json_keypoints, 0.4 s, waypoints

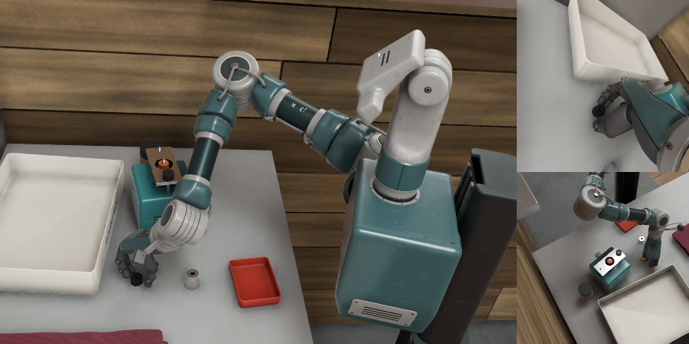R 499 -42 15, -2 2 -100, 92 -38 -2, 36, tips 14 21 125, 24 73 125, 6 72 125, -10 40 62, -21 40 56. Base. Camera 183 781 953, 9 -80 -59, -98 -19 11
{"arm": {"points": [500.9, -43.7, 135.1, 473.2, -31.1, 15.7, 524.8, -52.4, 14.6], "thumb": [14.2, 21.4, 124.5], "index": [24.1, 72.6, 125.3], "middle": [6.1, 71.8, 125.3], "ring": [-9.6, 40.1, 62.3], "little": [-21.4, 39.7, 55.6]}, "base": [0.0, 0.0, 0.000]}

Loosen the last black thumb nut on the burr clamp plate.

{"arm": {"points": [501.4, -44.0, 151.1, 475.3, -31.7, 31.5, 525.1, -53.3, 30.7], "thumb": [15.4, 23.4, 124.6], "index": [24.1, 72.4, 125.3], "middle": [6.2, 71.1, 125.4], "ring": [-9.7, 40.3, 66.0], "little": [-21.4, 38.7, 59.7]}, "base": [0.1, 0.0, 0.000]}
